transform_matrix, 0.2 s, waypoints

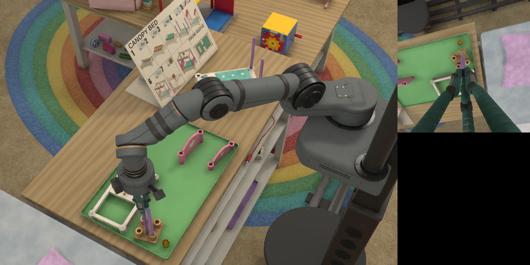R 491 487 188, -1 1 -100, -49 87 1, 10. Base. Camera -32 1059 1496, 31 -54 -78, -87 -49 -1
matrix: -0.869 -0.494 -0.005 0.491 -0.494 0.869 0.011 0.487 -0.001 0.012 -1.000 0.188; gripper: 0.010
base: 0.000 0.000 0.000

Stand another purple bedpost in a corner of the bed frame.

matrix: -0.869 -0.494 -0.005 0.492 -0.494 0.869 0.011 0.487 -0.001 0.012 -1.000 0.205; gripper: 0.000
